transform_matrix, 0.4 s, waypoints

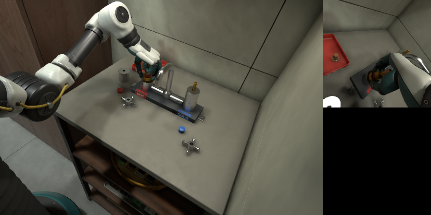R 603 -282 79, -1 0 -100, 39 -92 0, 26, tips 15 27 124, 24 67 125, 6 68 125, -10 43 56, -22 41 51. Base. Camera 73 -540 500, 68 23 -70, 43 -90 11
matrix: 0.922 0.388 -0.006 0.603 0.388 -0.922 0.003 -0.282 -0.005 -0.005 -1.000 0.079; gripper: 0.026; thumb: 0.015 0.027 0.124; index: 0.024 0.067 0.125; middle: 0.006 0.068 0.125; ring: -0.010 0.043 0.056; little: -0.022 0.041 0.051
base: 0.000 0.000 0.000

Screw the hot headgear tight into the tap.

matrix: 0.778 0.628 -0.001 0.603 0.628 -0.778 -0.003 -0.283 -0.002 0.002 -1.000 0.080; gripper: 0.034; thumb: 0.015 0.022 0.124; index: 0.024 0.071 0.125; middle: 0.006 0.072 0.125; little: -0.021 0.041 0.051
